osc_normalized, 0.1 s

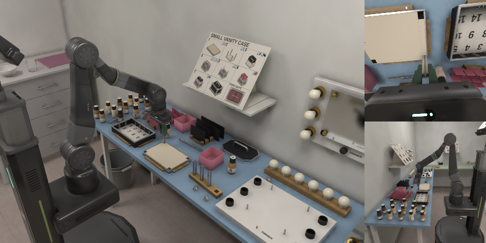R 463 -100 79, 17 0 -98, 1 100 1, 14. Base. Camera -386 -1127 908, 60 63 -50, 73 -69 0

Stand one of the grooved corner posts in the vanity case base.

[0.001, 0.000, -0.012, 0.000, 0.000, 0.000, 1.00, 0.000, 0.000, 0.000]
